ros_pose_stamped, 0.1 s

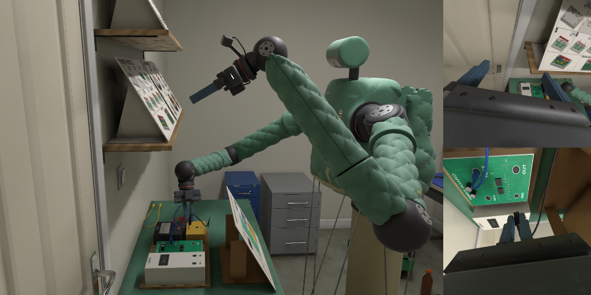R 729 -94 175, 0 48 -88, -100 1 1, 12. L 767 340 722, 78 -37 -50, -40 -91 4, 110. Base. Camera 957 1260 793, -25 -94 -22, -97 26 0
right_pose: {position: {x: 0.7286, y: -0.0935, z: 0.1748}, orientation: {x: -0.680, y: 0.690, z: 0.176, w: 0.173}}
right_gripper: {position: 0.0117}
left_pose: {position: {x: 0.7674, y: 0.3404, z: 0.7221}, orientation: {x: 0.851, y: -0.168, z: 0.483, w: 0.121}}
left_gripper: {position: 0.1100}
base: {forward: 0.0000, left: 0.0000, turn_left: 0.000}

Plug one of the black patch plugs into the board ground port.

right_pose: {position: {x: 0.7275, y: -0.0645, z: 0.1436}, orientation: {x: -0.618, y: 0.713, z: 0.216, w: 0.250}}
right_gripper: {position: 0.0000}
left_pose: {position: {x: 0.7671, y: 0.3402, z: 0.7223}, orientation: {x: 0.851, y: -0.168, z: 0.483, w: 0.121}}
base: {forward: -0.0001, left: 0.0000, turn_left: 0.000}
